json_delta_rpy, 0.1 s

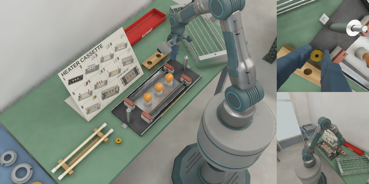R 491 -92 70, -4 11 -99, -40 91 12, 28. Base. Camera -171 858 1347, 41 -41 -82, -72 -69 -2

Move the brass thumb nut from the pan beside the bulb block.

{"arm": {"position": {"x": 26.4, "y": -2.1, "z": 1.3}, "rotation": {"roll": 0.0, "pitch": 0.0, "yaw": -3.6}, "grip": 0.21}}
